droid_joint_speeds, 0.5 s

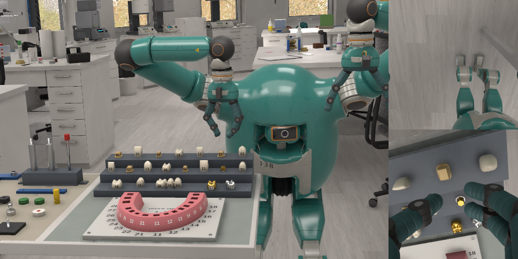R joints 151 78 -88 126 124 -90 -2, 369 -157 147, 0 -1 -100, 17 98 -1, 21, tips 0 -19 145, 12 19 146, -12 19 146. L joints 156 71 -95 88 -57 104 -39, 499 198 242, 0 0 -100, 0 -100 0, 126, tips 0 75 145, 12 -74 147, -12 -74 147. Torso joints 347. Base. Camera 1914 22 510, -96 -16 -22, -16 99 -4

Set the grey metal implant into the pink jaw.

[0.00, 0.00, 0.00, 0.00, 0.00, 0.00, 0.00, 0.84, 0.000, 0.000, 0.000, 0.000, 0.000, 0.000, 0.000, 0.000, 0.000, 0.00, 0.00, 0.00, 0.00, 0.00, 0.00, 0.00, 0.00, 0.000, 0.000, 0.000, 0.000, 0.000, 0.000, 0.000, 0.000, 0.000, 0.000, 0.037, -0.094, 0.263]
